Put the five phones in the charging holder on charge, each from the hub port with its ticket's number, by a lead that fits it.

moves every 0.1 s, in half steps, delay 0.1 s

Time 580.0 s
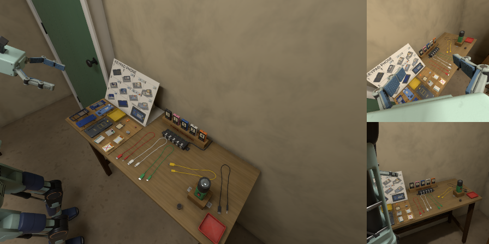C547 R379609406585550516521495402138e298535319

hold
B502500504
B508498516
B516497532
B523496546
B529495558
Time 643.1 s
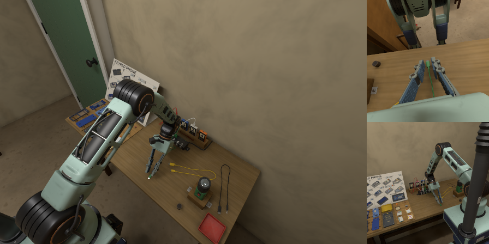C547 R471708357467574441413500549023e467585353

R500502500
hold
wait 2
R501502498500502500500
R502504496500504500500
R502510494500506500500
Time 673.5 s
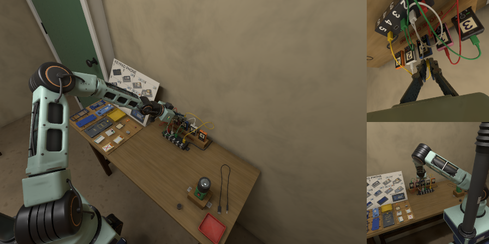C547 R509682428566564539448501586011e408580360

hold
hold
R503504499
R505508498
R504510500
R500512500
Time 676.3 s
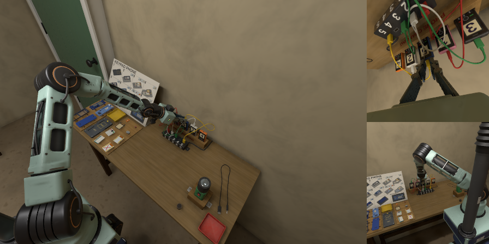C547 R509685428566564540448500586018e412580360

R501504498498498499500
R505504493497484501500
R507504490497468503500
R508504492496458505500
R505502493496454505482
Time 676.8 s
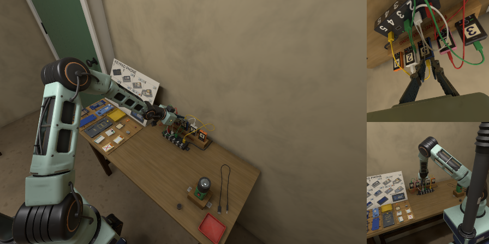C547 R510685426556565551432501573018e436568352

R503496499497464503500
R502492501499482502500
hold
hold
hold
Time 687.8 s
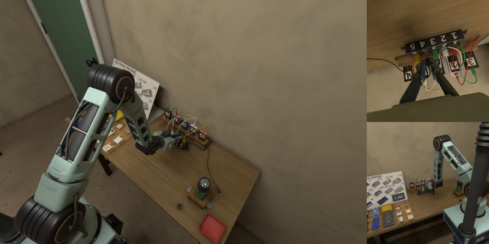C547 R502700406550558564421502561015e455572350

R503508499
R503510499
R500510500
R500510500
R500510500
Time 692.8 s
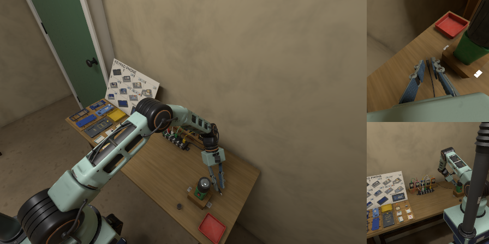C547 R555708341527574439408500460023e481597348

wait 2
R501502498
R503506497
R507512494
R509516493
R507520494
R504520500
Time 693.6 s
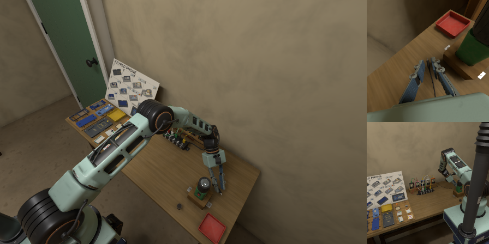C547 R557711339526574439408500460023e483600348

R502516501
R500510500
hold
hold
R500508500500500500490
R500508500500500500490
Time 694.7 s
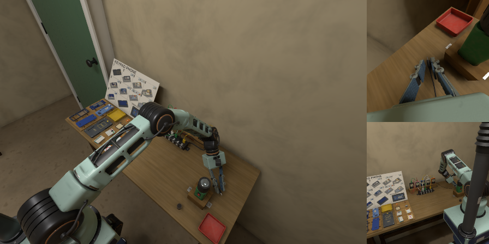C547 R557713339527574438408500460013e483602348

hold
hold
hold
hold
hold
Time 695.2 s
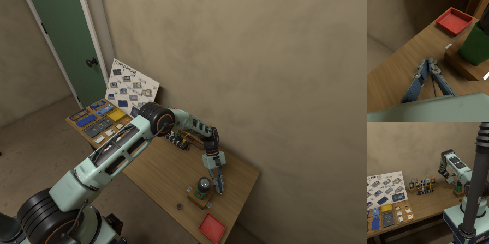C547 R557713339527574438408500460007e483602349

hold
hold
R500496500
R501484503503500499500
R504462506508502497500
R508442512514504493500
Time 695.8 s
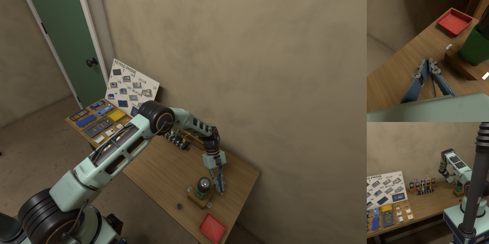C547 R558709340527575440408502461007e482598348

R516428529525508487500
R524422547536512482500
R526422563546518478500
R522428570555522478500
R517434579561524478500
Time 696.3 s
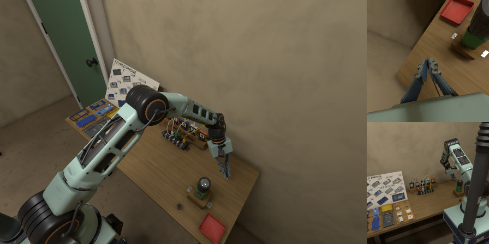C547 R563689354535588467407530480007e477577339

R511442583564526482500
R499448589565526486500
R488456590565526490500
R475464589565526495500
R463474588566526498500
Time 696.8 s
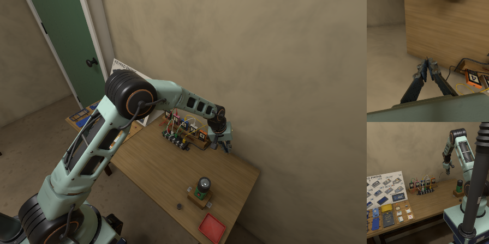C547 R561675378543589513412539527007e471562329

R449484585566524502500
R438492580565520506500
R433504572560516508500
R431514566553514509500
R438520554538508507500
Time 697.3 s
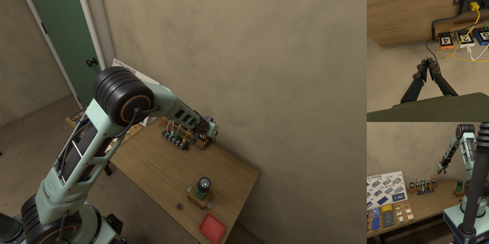C547 R543675401546571554420506560007e474558319

R448524541526504506500
R468522525514502504500
R482516516
R492508508
R497502503
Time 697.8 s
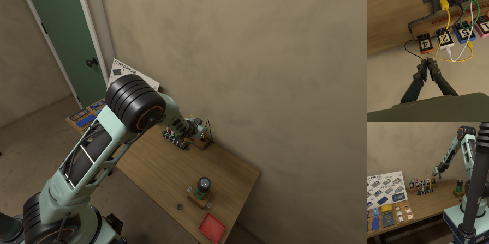C547 R536678406546567559421499562007e478561319

hold
hold
hold
hold
hold
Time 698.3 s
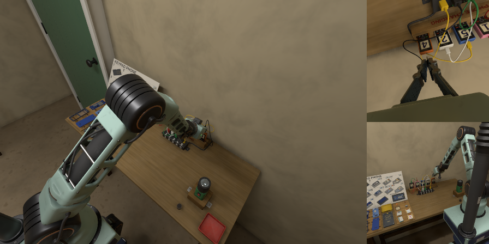C547 R536678406545567559421499561007e478561319

hold
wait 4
R499506502
R497510503
R497512501
R498512499
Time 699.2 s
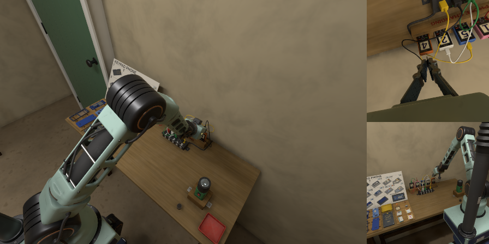C547 R536680407545567559421499561007e478562320

R500512500
R499512502
R500510500
R500508500
hold
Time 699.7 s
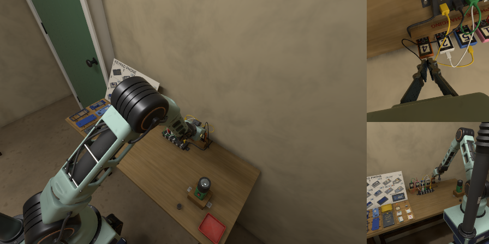C547 R536683407546567559421500561007e479563321

hold
hold
R499510497
R499516497
R499520497
R497520497
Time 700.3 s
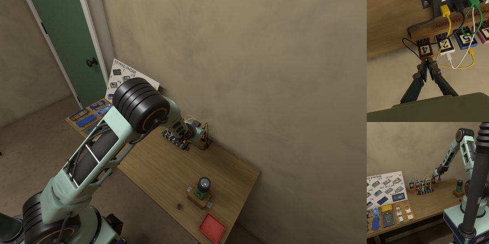C547 R536684407546566560421500561007e480565322

R496524494
R496528494
R498522495
R498520495
R501512498
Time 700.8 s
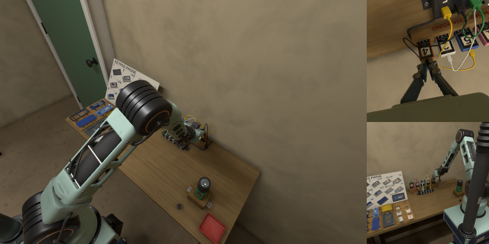C547 R535685406546565560421500561007e482566322

R502502501
hold
R500502500
hold
hold
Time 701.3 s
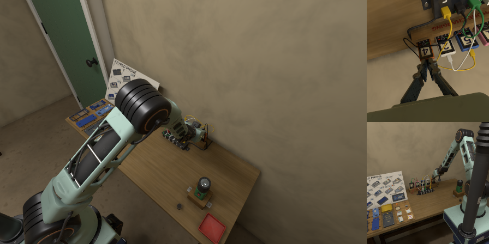C547 R536685407546566559421499561007e481565322

R500502500499500502510
R500502500499500502505
hold
R502498501
R496498494
R489496485
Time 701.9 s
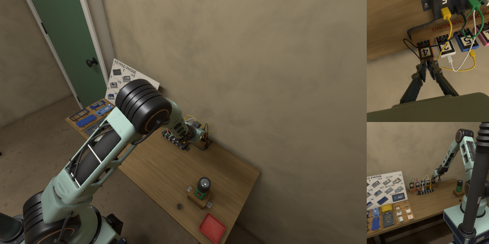C547 R536685406545567559421499561013e481565322

R475494468
R458492445497500501500
R441484425494500504506
R428474409487500510500
R428468409483498515532
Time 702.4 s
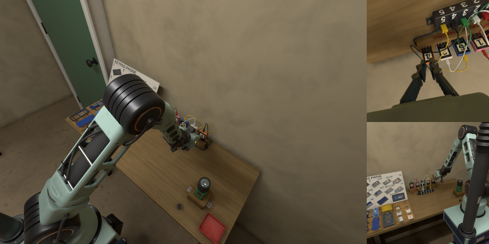C547 R525682392544570557421499561016e473554313

R437468419480500516500
R453474441481500514540
R469482465484500513534
R486490481490500509500
R496496494
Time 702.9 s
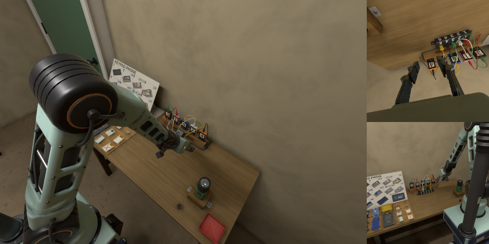C547 R511675375534583545421500561070e459544304

hold
hold
R499500502499500502500
hold
R500500500
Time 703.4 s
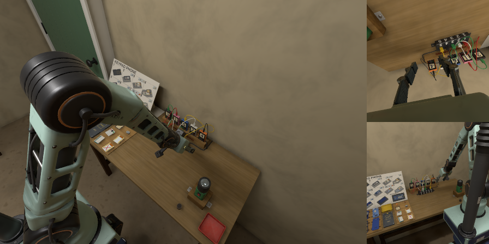C547 R511675375533583544421499561070e459543304

hold
hold
hold
hold
hold
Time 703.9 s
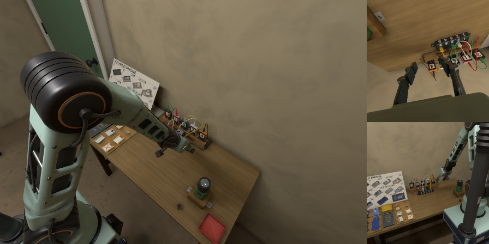C547 R511675375533583544421499561070e459543304

hold
hold
hold
hold
hold
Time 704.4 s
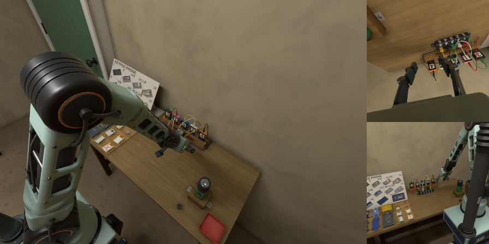C547 R511675375533583544421499561070e459543304

done
